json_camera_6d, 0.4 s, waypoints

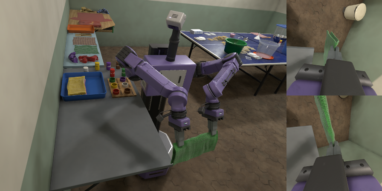R 164 212 805, 8 97 21, 44 16 -89, 4. L 343 180 887, 8 97 21, 44 16 -89, 4. Base. Camera 1632, 11 -82 -57
{"right": {"position": [0.164, 0.212, 0.805], "rotation": [0.896, -0.165, 0.413, 0.438, 0.157, -0.885], "gripper": 0.004}, "left": {"position": [0.343, 0.180, 0.887], "rotation": [0.896, -0.164, 0.412, 0.436, 0.157, -0.886], "gripper": 0.004}, "base": [0.000, 0.000, 0.000]}

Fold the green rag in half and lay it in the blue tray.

{"right": {"position": [0.164, 0.212, 0.805], "rotation": [0.894, -0.165, 0.416, 0.440, 0.157, -0.884], "gripper": 0.003}, "left": {"position": [0.343, 0.181, 0.887], "rotation": [0.894, -0.165, 0.415, 0.440, 0.158, -0.884], "gripper": 0.001}, "base": [-0.071, 0.000, -0.001]}
